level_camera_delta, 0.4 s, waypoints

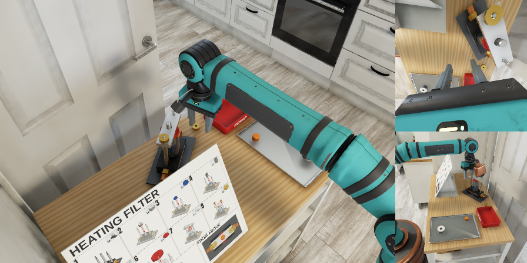R 7 686 631, 0 100 0, -87 0 49, 42. Camera 893, 0 75 66, 100 0 0

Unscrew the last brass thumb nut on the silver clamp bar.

R410480470499586500500
